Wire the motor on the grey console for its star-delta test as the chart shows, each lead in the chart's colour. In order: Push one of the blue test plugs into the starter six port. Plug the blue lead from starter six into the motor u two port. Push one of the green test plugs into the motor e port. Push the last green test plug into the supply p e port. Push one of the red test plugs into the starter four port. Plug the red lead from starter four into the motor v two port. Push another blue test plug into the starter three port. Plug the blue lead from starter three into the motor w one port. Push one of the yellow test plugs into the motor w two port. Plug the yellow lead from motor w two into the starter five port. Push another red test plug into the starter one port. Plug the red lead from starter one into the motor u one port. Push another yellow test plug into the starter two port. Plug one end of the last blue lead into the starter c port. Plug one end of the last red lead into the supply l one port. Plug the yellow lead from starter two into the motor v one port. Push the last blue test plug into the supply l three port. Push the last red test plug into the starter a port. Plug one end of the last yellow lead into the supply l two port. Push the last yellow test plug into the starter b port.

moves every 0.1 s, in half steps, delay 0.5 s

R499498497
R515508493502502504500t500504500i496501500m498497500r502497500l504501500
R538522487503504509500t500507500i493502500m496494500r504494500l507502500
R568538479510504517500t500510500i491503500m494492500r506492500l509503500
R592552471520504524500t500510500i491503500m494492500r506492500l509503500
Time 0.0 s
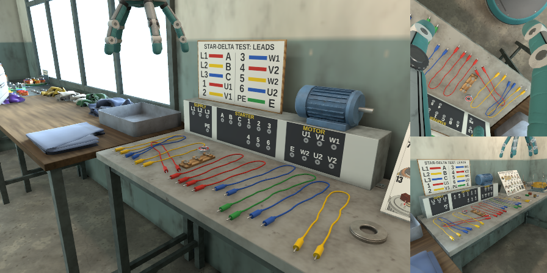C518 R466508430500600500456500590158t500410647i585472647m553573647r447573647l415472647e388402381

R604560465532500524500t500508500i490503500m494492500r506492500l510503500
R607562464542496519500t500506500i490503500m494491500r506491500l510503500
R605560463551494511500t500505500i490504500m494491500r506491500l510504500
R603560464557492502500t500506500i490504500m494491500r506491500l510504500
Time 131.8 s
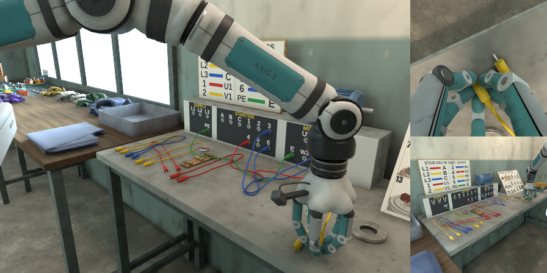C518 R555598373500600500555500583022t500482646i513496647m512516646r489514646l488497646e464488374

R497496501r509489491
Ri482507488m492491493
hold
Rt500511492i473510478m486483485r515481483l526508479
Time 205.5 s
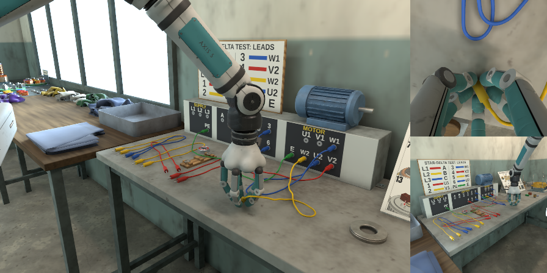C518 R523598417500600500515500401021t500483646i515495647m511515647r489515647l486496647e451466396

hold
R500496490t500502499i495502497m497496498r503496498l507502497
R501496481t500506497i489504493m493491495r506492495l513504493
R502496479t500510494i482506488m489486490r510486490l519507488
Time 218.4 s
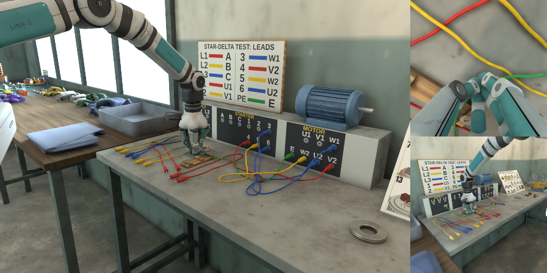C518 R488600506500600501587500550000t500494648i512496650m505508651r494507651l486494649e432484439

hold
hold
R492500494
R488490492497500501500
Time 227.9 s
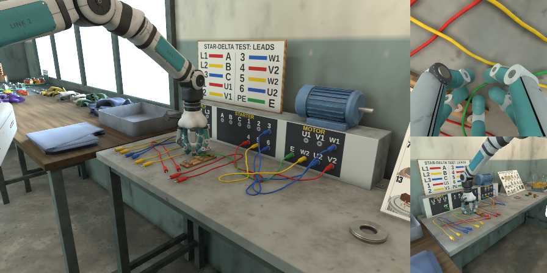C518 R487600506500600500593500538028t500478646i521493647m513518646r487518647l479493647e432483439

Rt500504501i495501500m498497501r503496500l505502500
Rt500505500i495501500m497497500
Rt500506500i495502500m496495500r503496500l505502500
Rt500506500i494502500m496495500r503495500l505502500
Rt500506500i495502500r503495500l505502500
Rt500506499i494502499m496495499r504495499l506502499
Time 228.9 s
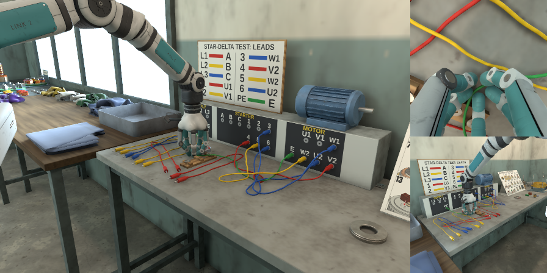C518 R487601506500600500593500538016t500485647i515495647m510513647r491513647l485495647e432484439

Rt500508499i490503500m495492501r506492500l510503500
Rt500510498i490503497m494491498r506491497l510504497
Rm493491496r506491496l510503496
Rt500511494i490503495m494491495r507491495l511503495
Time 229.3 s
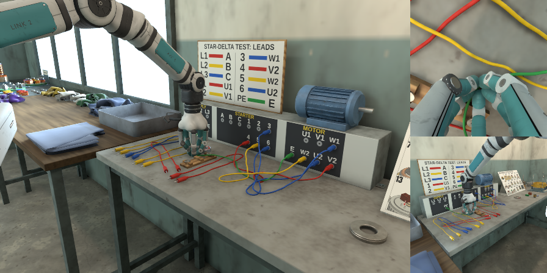C518 R488601506500600500593500538007t500490648i511497648m507510648r493510648l489496648e432484439

Rt500515492i484505492m490486492r510487492l516505492
Rt500519490i479507489m487482489r513483489l522507489
Rr513483489
Rt500518491
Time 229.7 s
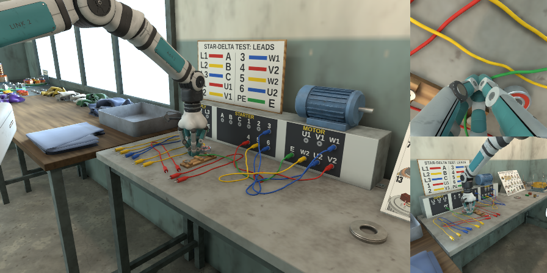C518 R488600506500600500593500538004t500490651i509497651m506508652r494508652l491497652e432483439

hold
hold
R493496495
R492486494499500502500
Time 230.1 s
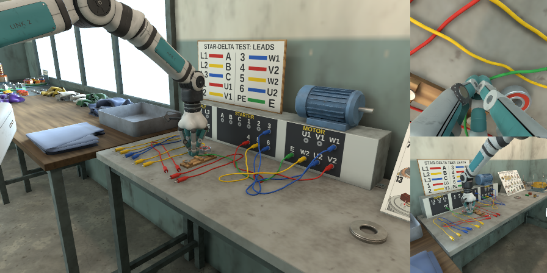C518 R488600506500600500593500538002t500491651i508498651m506508652r495506651l491497652e432483439

R493470493
R494458491
R496458492
R495468494
R498482496t500506496i495502498m497495497r503497498l505503497
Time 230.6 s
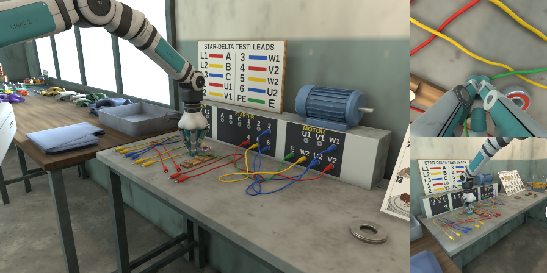C518 R487600506500600500593500538001t500491651i508498651m505508651r495506651l491496651e432483439

Rt500504496i496502498r504497498
Rm497495498l505503498
hold
Rt500507496i494504497m496493497r506494497l506504497
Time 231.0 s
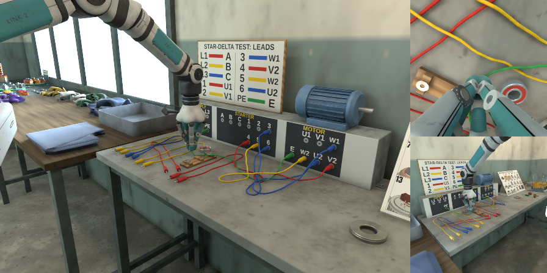C518 R486593504499600500593501538001t500491651i508498651m506508651r495506650l491496651e430477437

Rt500507495i493504496m496492495r506494496l507504496
Rm495491495r506493496l508504496
Rt500508495i492504496m494490494r507492495l509505495
R499494497m493489494r507491495l510505495
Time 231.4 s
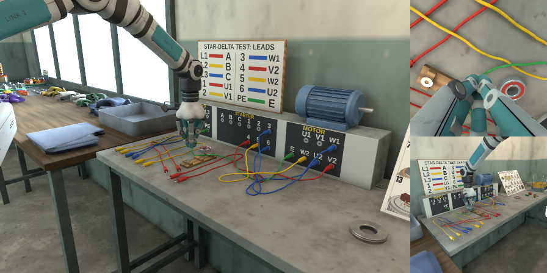C518 R486591504499600499593501538004t500489650i509497651m507508652r495507651l491496652e430476437

R510484492501500498500t500503497i498502497m496493496r504495497l504503496
R522474486504500498500t500493498i509499498m502501497r497504498l493500497
R541468479505498496500t500487498i516497497m506508495r492510496l486497496
R556468475505498496500t500488499i515497496r491512497l486497496
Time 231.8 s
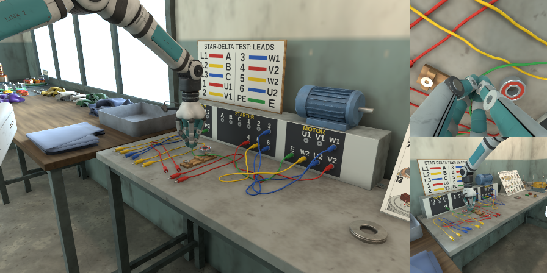C518 R486591504499600499593501538005t500489649i508498651m507509652r495507651l490496652e430476437

R568474471506496495500r493510498l490498498
R574484470505494493500t500498500i505498499l496499499
R572490472505496493500m501502500
R566496475505498493500t500501500i500499500r499501499l501500500
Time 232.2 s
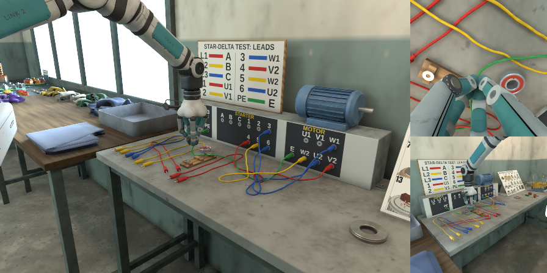C518 R488588503500600501593500538006t500488648i509497651m508510652r496507651l489496650e431474435

R552498477i499500500
R537498484502500497500i499500500
R518498491i499500500
Rl501500500
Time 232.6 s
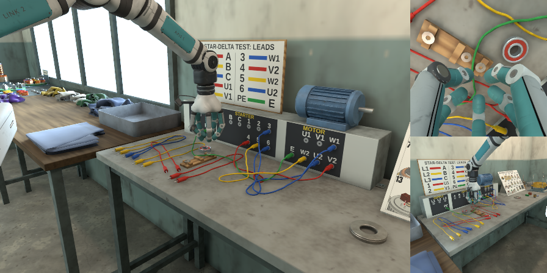C518 R503583498504600505591495541028t500476647i523494646m513517647r488517647l477494646e435474431

Ri499499500
R498496499t500501500i498499500l501500500
R498500499
R498520499495492504500i499500500
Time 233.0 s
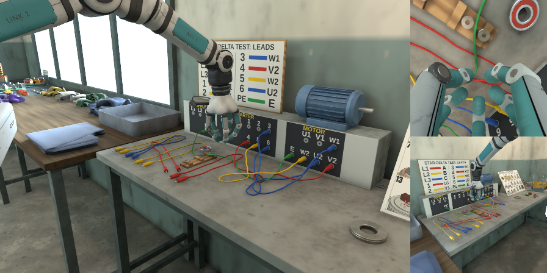C518 R515583494507600507591491541029t500477647i523494647m513517647r487518646l477494646e440478428

R499540502490482508500
R498554503490482508500
R499554502493486507500
R498542499497492505500
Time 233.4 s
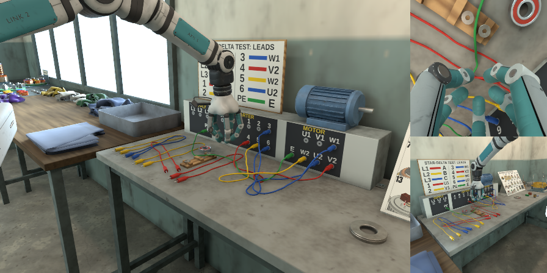C518 R516583493507599507591490541029t500477647i522493647m513517647r487518646l478494646e440478428

R499530497
R499522497
R498518496
R499510497
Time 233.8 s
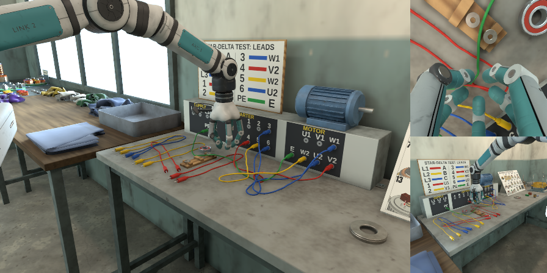C518 R516591494503600502587497550028t500478647i521493646m513517647r487518646l479494646e443488431

hold
hold
Rr500500501
Rt500502500i499501500m498498500r500499501l501500500
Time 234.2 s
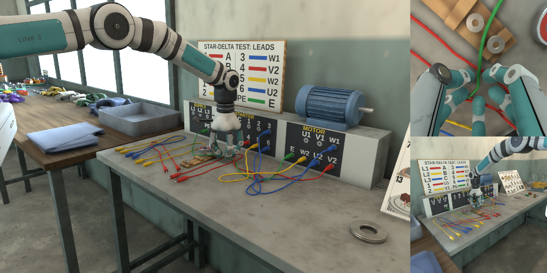C518 R515599494500600500585500553028t500478647i521493646m513517647r487518646l479494646e444497432

Rt500505500i496502500m496496500r502496500l504501500
Rt500505500r503495500
Rt500505500i495501500m496495500r503495500l505501500
R497498498t500505500i495501500m497495500r503495500l505501500
Rt500505500i495501500m497495499r504495499l505501500
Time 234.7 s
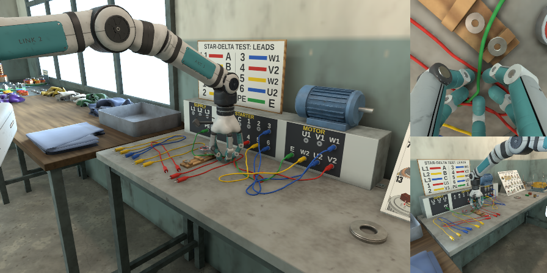C518 R516600494500600500585499553028t500478647i521493646m513517647r487518647l479494646e444498432

Rt500505500i495502500m496495499r504495499l505501500
Rt500506500i494502500m496495500r505494499l505502500
Rt500507499i493502499m497496500r504494499l505502500
Rt500508499i498500499m496494502r505493499l505502500
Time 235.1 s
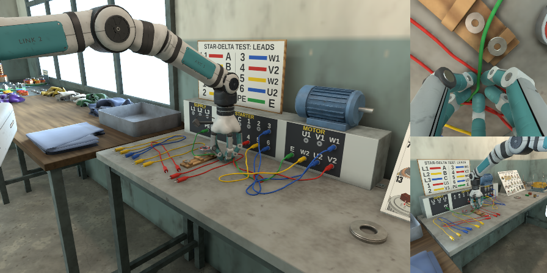C518 R516600494500600500585499553017t500484647i517495647m509513647r490514647l483495647e444498432

Rm495493500r506492500l507502500
Rt500503498r507491499l508502501
Rt500503497m495493496r507491497l509503499
Rm495494497r506491496l510504498
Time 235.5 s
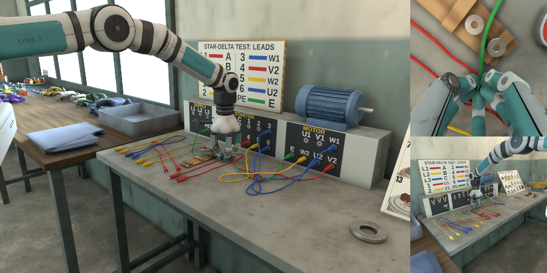C518 R515600494500600500585500553008t500488648i514496648m506508648r492511648l488496647e444497432

Rt500507497i495501498m495497498r505494497l508503497
Rt500511495i491503495m492493495r507490494l510504494
Rt500514493i486504492m488489491r510485490l515506490
Rt500515492i485505491m487486490r511483489l517506489
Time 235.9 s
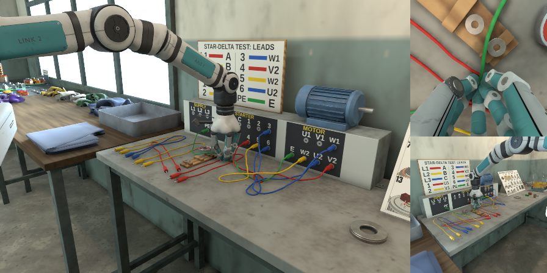C518 R515600494500600500585500553004t500488650i515496648m506505651r494508651l491496651e444497432

hold
Ri486504492
hold
hold
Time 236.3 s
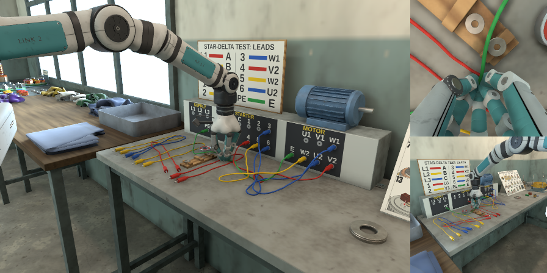C518 R515600494500600500585499553002t500489649i514496648m506504651r495507651l493497651e444497432

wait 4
R496488495
R495476494
R493462493
R491458492
R492460494
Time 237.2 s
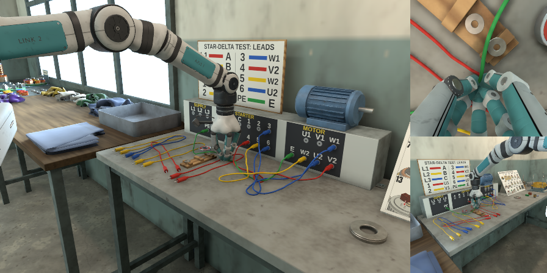C518 R515600494501600500585499553002t500489649i512496647m505504650r495507651l493497650e444497432

R492468494
R495480497
hold
R499498497
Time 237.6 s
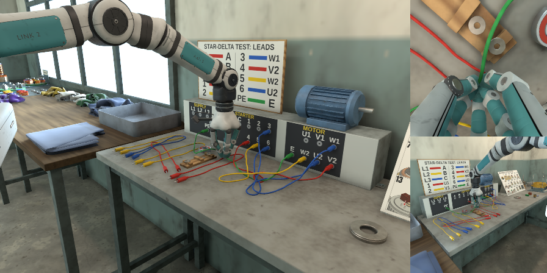C518 R515596494500600500585499553002t500490649i512496647m505504650r495508651l493497650e444492431

hold
R499494497
R501484496
R502472497501504498500
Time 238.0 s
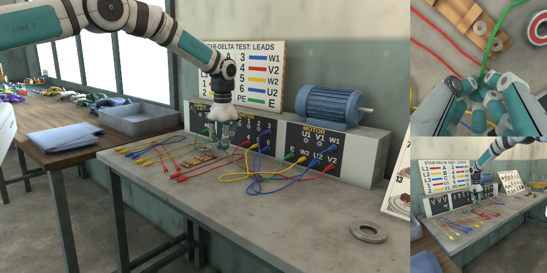C518 R513589493500600500585499553002t500490649i512496647m505504650r495508651l493497650e442487430

R503456495509524494500
R507448493517548490500
R518448495523568487500
R528460502531580487500
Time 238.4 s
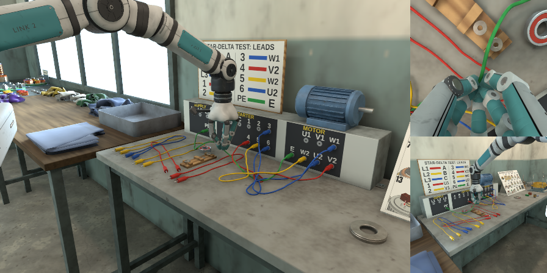C518 R513589493500600500585500553002t500490649i512496647m505504650r495508651l493497650e442487430

R538490509534582489500
R539520510533574491500
R529544508522550496500
R517552504511524498500
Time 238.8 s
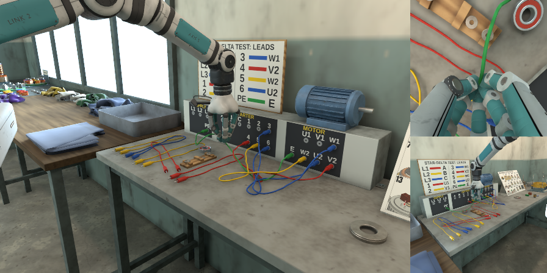C518 R515581493505600506593493536002t500490649i512496647m505504650r495508651l493497650e440477427

R508556503
R503552499
R499540497
R499526497
